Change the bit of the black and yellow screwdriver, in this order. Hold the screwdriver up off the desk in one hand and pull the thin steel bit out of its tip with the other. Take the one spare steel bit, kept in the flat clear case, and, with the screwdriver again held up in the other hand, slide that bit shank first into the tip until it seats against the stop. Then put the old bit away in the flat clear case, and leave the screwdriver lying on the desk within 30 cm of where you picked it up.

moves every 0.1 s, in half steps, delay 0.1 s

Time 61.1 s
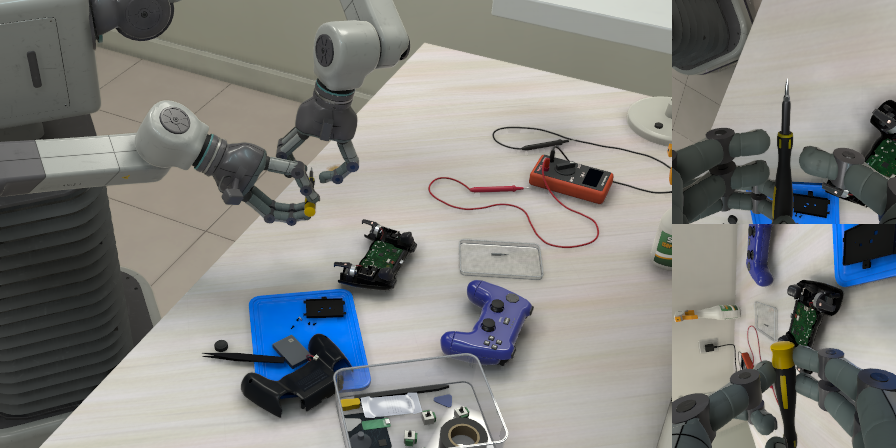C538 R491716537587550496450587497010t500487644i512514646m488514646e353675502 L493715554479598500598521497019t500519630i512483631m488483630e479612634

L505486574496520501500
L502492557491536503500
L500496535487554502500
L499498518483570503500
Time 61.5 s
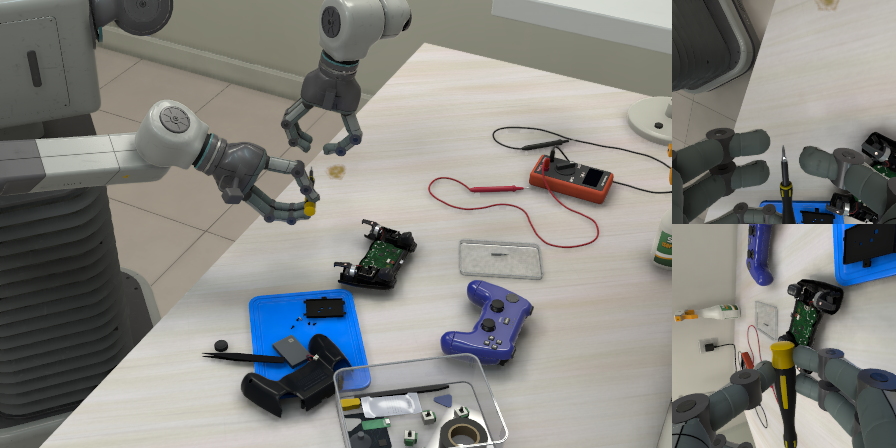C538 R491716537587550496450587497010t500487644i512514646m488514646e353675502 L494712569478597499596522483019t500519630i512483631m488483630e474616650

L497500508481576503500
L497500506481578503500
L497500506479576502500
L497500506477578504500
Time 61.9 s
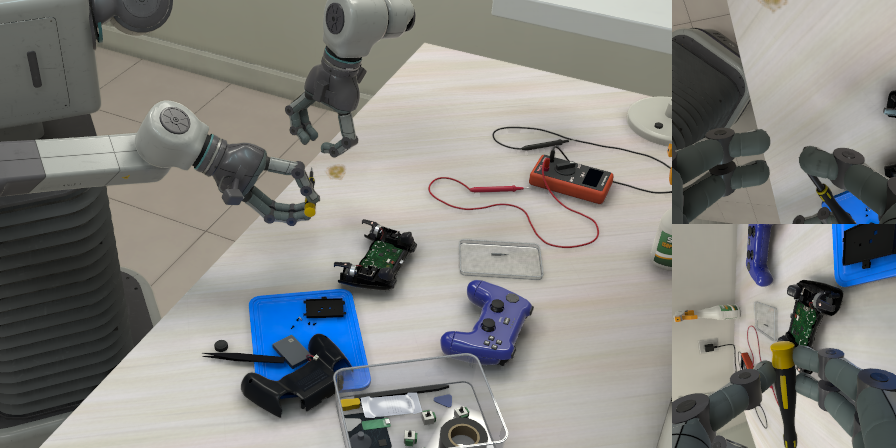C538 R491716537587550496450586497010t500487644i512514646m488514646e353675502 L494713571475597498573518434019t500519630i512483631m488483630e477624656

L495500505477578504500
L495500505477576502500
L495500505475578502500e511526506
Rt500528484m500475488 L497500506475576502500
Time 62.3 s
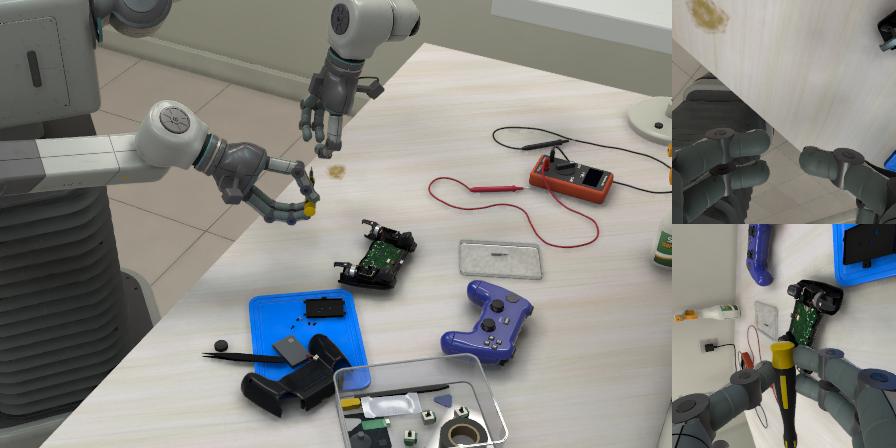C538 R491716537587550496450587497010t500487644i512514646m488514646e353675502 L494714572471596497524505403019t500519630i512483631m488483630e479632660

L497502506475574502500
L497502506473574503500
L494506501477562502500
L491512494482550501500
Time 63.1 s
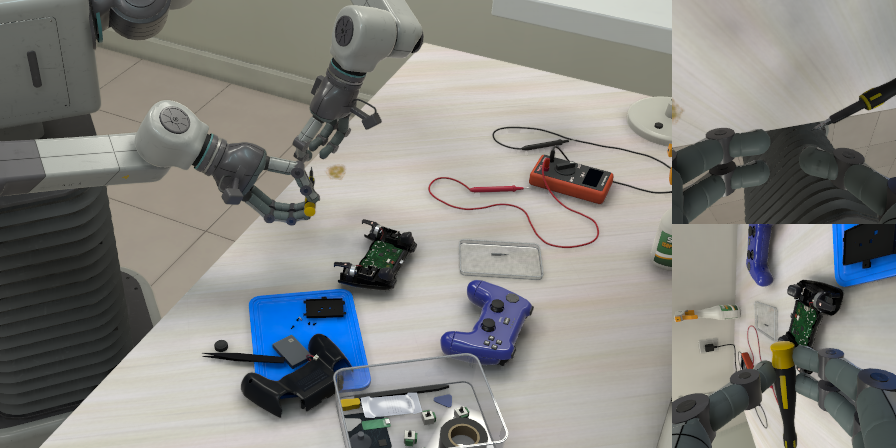C538 R491716537587550496450587497010t500487644i512514646m488514646e353675502 L492718571466594496447477419019t500519630i512483631m488483630e483641660

hold
hold
hold
L496496497t500498499
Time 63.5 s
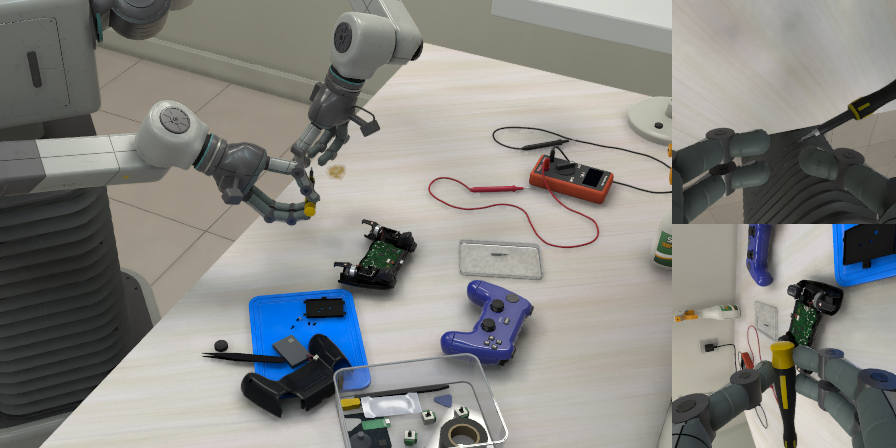C538 R491716537587550496450587497010t500487644i512514646m488514646e353675502 L492719568466594496446477419019t500519630i512483631m488483630e485642659

L495498493498498500500t500496498i500502499m500502499
L496498489498496500500t500497500i500502500m500502501
L497496485498496500500t500499500i500502500m500501500
L497494485498498500500t500496498i500504498m500503499
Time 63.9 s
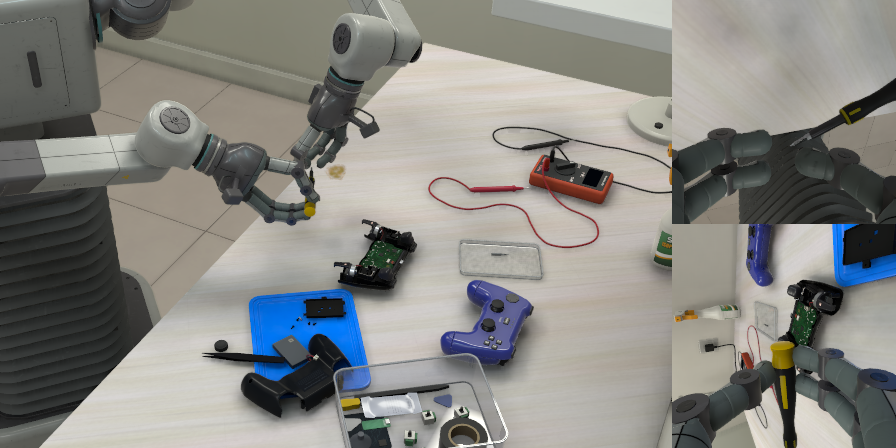C538 R491716537587550496450587497010t500487644i512514646m488514646e353675502 L491720566466594494448476418015t500516629i512484630m488484630e485643659

L496494487t500501500i500501500m500501500
L497496491t500497499i500503499m500503499
L499498496t500500501i500500501m500501501
L498496498t500499500i500501500m500501500
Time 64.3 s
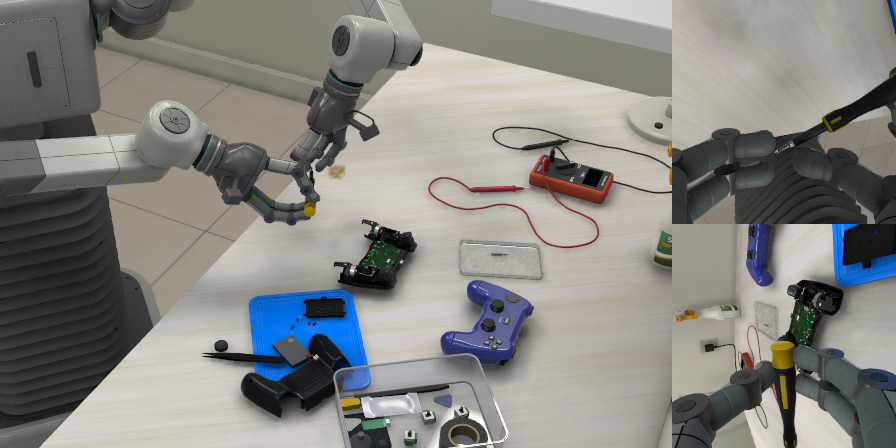C538 R491716537587550496450587497010t500487644i512514646m488514646e353675502 L491719564466594494448476418011t500514628i512487630m488486630e487644657

Lt500501501i500499501m500500501
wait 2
Lt500495500i500505500m500505500
Li500505500
Li500505500m500505500
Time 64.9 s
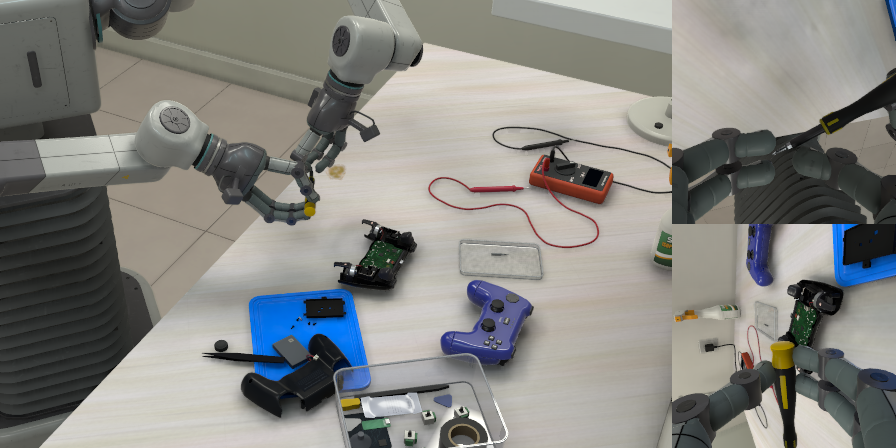C538 R491716537587550496450587497010t500487644i512514646m488514646e353675502 L491719563466594494448475418009t500514629i512487631m488487631e487644657

Lt500496500i500505500m500505500
Li500505500m500505500
Lt500497500i500504500
Lt500499499i500502499m500502499
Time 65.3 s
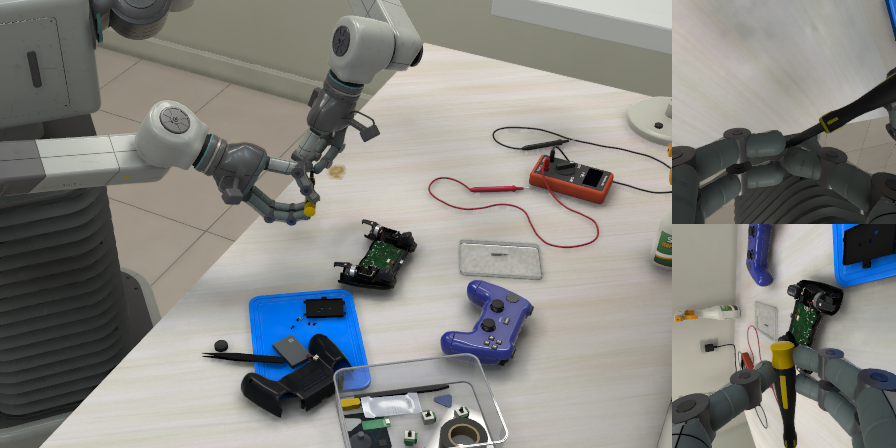C538 R491716537587550496450587497010t500487644i512514646m488514646e353675502 L491719563466594494448475418000t500508629i512493631m488494631e487644657

Lt500493495i500506496m500506496
Lt500487490i500512492m500511492
Lt500483487i500515490m500514490
Lm500512492
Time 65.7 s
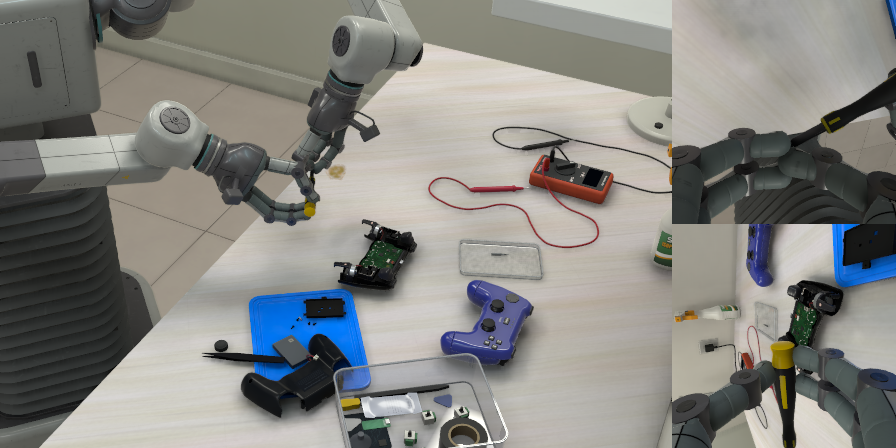C538 R491716537587550496450587497010t500487644i512514646m488514646e353675502 L491719563466594494448476418000t500505628i512496630m488498629e487644657

Li500515491m500511493
Lt500485488m500511493
Li500516490
Lt500484488m500511493
L498496502
L497498506
Rm500475487 L496498509
L498498514t500484486i500517489m500512491
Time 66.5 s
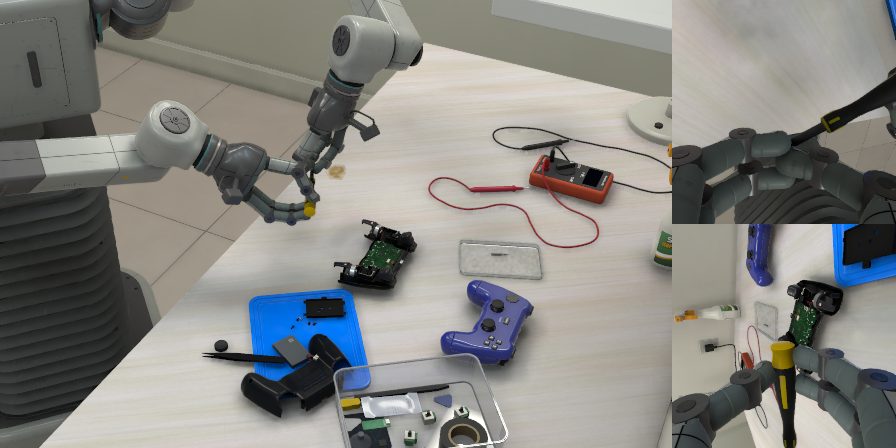C538 R491716537587550496450587497010t500487644i512513646m488514646e353675502 L491719564466594493448475418000t500503628i512496630m488501628e487644657

L497498518
L498498522t500485488i500515490m500511493
L498498522t500488491i500513493m500508495
L496498520t500491494i500510495m500506497
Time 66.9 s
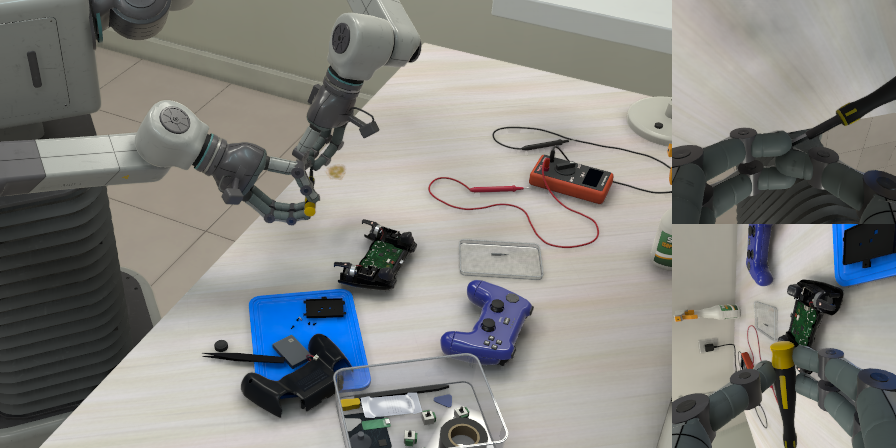C538 R491716537587550496450587497010t500487644i512513646m488514646e353675502 L491720567466594493448476418000t500503628i512496630m488501628e485642659

L498498514t500493495i500508496m500505498
Lt500492494i500508495m500505497
L497496504
hold
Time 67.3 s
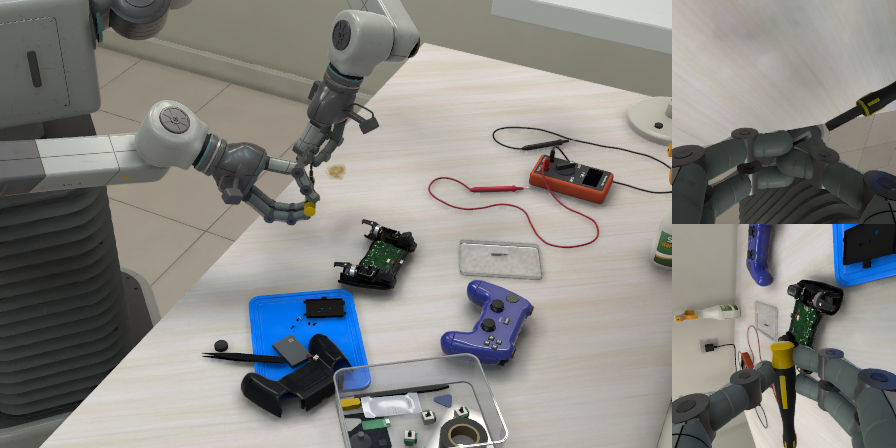C538 R491716537587550496450587497010t500487644i512513646m488514646e353675502 L491720570466594493448475418000t500504629i512497631m488500630e483641661

hold
L498498522
L498500544500498500500
L506504558503490496500
L516508556507482493500
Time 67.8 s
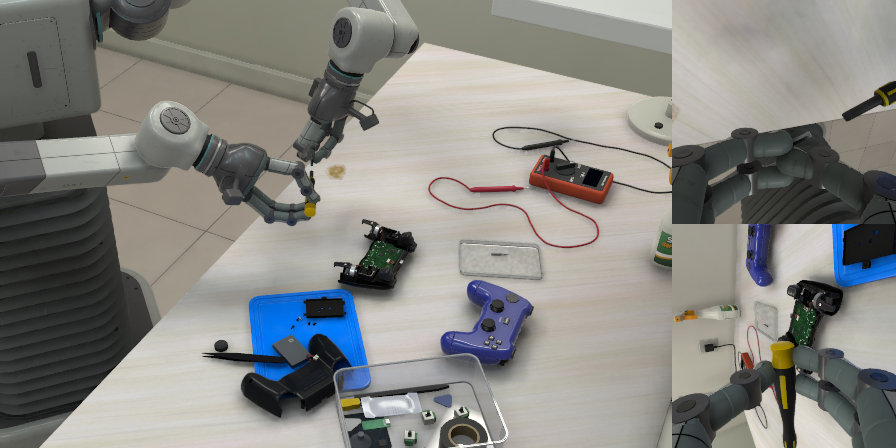C538 R491716537587550496450587497010t500487644i512513646m488514646e353675502 L491720574466594493449475418000t500504629i512497631m488500630e480638664

L532514538512466490500
L545518520517452487500
L556520506519442485500
L560520496519436483500
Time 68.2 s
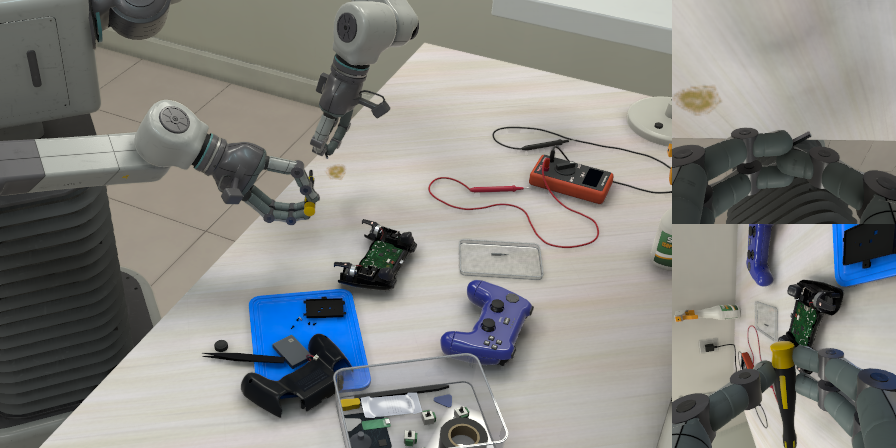C538 R491716537587550496450587497010t500487644i512513646m488514646e353675502 L497723582472596494464483408000t500504629i512497631m488500630e475633666

L560522494516434480500e524494468
L560522494514434480500
L558522496509438481500
L555528498507442481500
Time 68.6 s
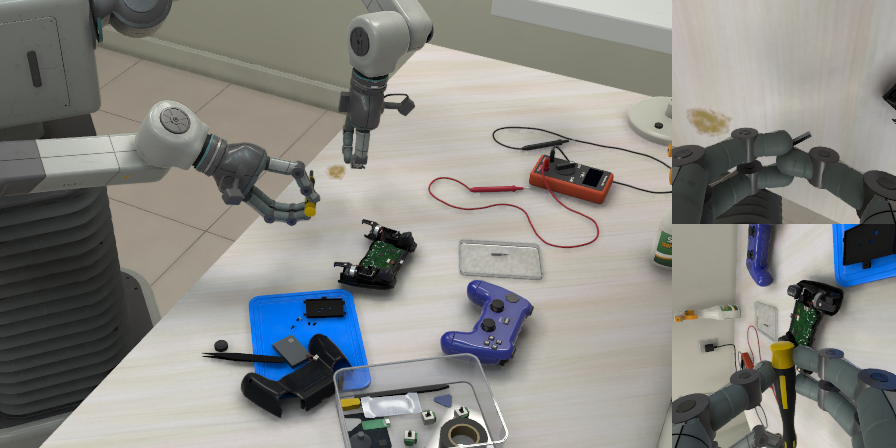C538 R491716537587550496450587497010t500487644i512513646m488514646e353675502 L512729582488599497515499401000t500504629i512497631m488500630e479630660

L551536501505456485500
L544544504504470491500
L531548508501484494500
L521546508
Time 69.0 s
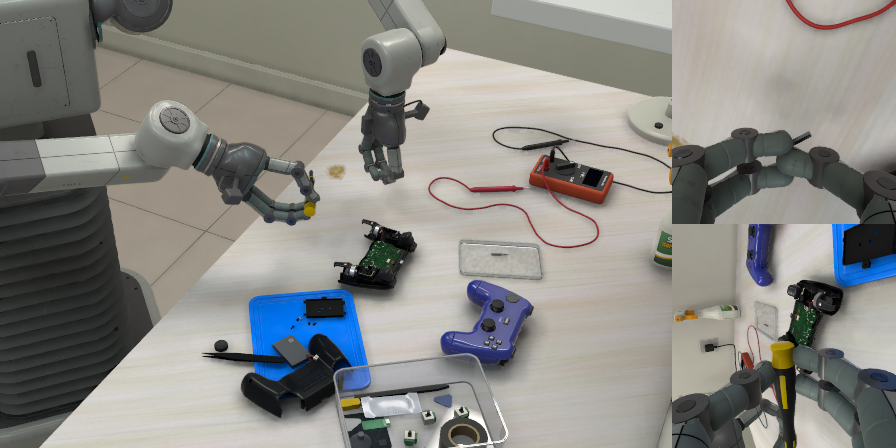C538 R491716537587550496450587497010t500487644i512513646m488514646e353675502 L523737582499600500547500411000t500504629i512497631m488500630e484631654

L511536506
L505526505
L502514502
L498508502
